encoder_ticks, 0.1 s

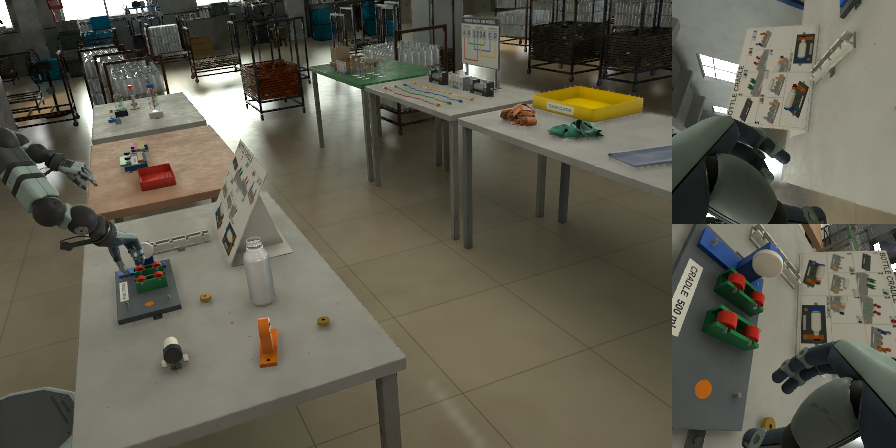R joints 149 39 -65 90 -61 -23 -73, 380 -567 146, 14 -20 -97, 82 57 0, 44, tips 13 11 105, 20 67 106, 5 68 105, -8 34 56. L joints 126 59 50 121 19 7 -100, 524 156 173, 47 -5 -88, -43 86 -27, 30, tips 13 -10 105, 13 -68 105, 5 -36 62, -8 -34 55. Torso joints 666. Base. Camera -47 -1965 794, 57 72 -40, 75 -65 -10
3743,2487,1310,3066,1358,1784,1216,44,13,11,105,20,67,106,5,68,105,-8,34,56,3482,2724,2614,3421,2264,2122,913,30,13,-10,105,13,-68,105,5,-36,62,-8,-34,55,666,0,0,2048

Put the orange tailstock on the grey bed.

3744,2491,1310,3063,1357,1782,1216,44,14,11,104,20,68,105,5,68,106,-8,33,55,3483,2723,2615,3424,2266,2125,915,30,13,-10,105,13,-68,105,5,-37,61,-8,-34,55,666,-3,-11,2053
